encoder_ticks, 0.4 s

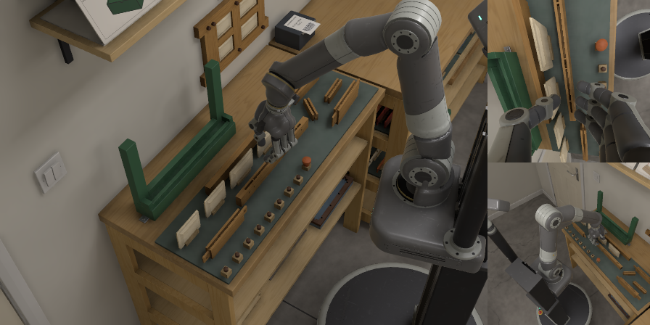R joints 2 8 -6 127 -11 40 -172, 499 -68 155, 16 -5 -99, -89 43 -17, 26, tips 0 -27 175, 30 22 177, 0 22 177, -30 22 177. Torso joints 779. Base. Camera 113 1133 1505, 24 -62 -75, -95 -31 -5
2073,2143,1978,3497,1919,2507,87,26,0,-27,175,30,22,177,0,22,177,-30,22,177,779,0,0,2048

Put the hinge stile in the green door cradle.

2313,2173,2201,3507,1870,2452,80,29,0,-27,175,30,25,178,0,25,178,-30,25,178,778,0,0,2048
